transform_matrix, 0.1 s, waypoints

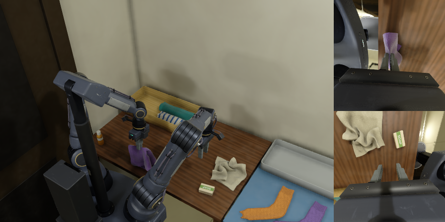R 417 -255 172, -9 0 -100, -100 0 9, 39. L 321 66 127, -15 0 -99, 99 0 -15, 5. Base. Camera -607 -828 1376, 62 47 -63, 57 -82 -5
right matrix: 0.000 -0.996 -0.090 0.417 -1.000 0.001 -0.004 -0.255 0.004 0.090 -0.996 0.172; gripper: 0.039
left matrix: 0.001 0.989 -0.147 0.321 1.000 0.000 0.004 0.066 0.004 -0.147 -0.989 0.127; gripper: 0.005
base: 0.000 0.000 0.000

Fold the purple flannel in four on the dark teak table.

right matrix: 0.000 -0.994 -0.106 0.416 -1.000 0.001 -0.005 -0.255 0.005 0.106 -0.994 0.171
left matrix: 0.001 0.974 -0.227 0.351 1.000 -0.001 0.001 0.066 0.001 -0.227 -0.974 0.117; gripper: 0.003
